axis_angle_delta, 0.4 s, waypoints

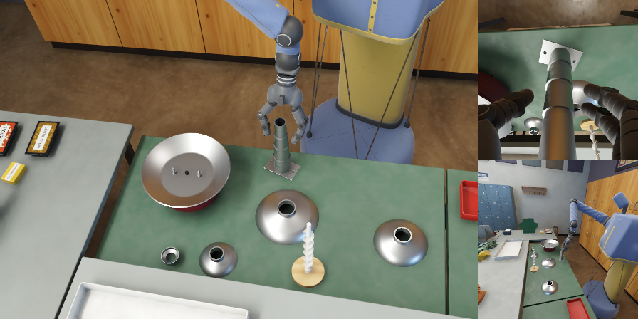R 650 -50 176, 38 8 -92, -21 98 0, 72, tips 0 -48 177, 15 47 178, -15 47 178. Base. Camera 1595 496 1560, -46 -36 -81, -50 86 -10

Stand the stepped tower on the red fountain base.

position: 1.1 0.3 -0.6; rotation: 0.32 -0.93 0.17 0.2; gripper: 5.6; thumb: 0.0 0.8 -0.1; index: 0.0 -0.6 0.0; middle: 0.0 -0.6 0.0
base: 0.0 0.0 0.0
